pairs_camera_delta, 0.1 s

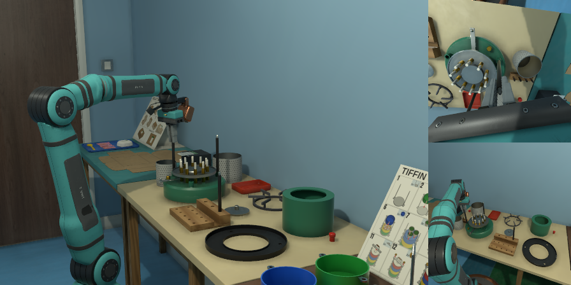R -167 -14 2077, 9 96 26, -70 -13 70, 11. Camera 614, -2 -98 -20

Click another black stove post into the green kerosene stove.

position x=+0 y=+6 z=+1 grip=-11
